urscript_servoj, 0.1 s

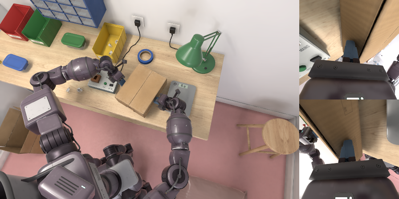R joints 87 2 -72 46 -59 62 18, 583 276 94, -38 64 -66, 29 -60 -75, 0. L joints -9 75 11 108 -75 69 25, 454 474 97, 20 -53 -82, 27 -78 57, 0. Torso joints 225. Camera 436 -20 1090, 11 31 -95, 88 -47 -5
servoj([1.5107, 0.0262, -1.2531, 0.7996, -1.0231, 1.0829, 0.3112]) # right
rq_move(255) # right
servoj([-0.1520, 1.3082, 0.1837, 1.8850, -1.3095, 1.2093, 0.4429]) # left
rq_move(255) # left
set_torso([0.225])

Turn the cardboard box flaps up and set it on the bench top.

servoj([1.4944, -0.0172, -1.2561, 0.7395, -1.0153, 1.0918, 0.2925]) # right
servoj([-0.1418, 1.2888, 0.1497, 1.8607, -1.3138, 1.2086, 0.4082]) # left
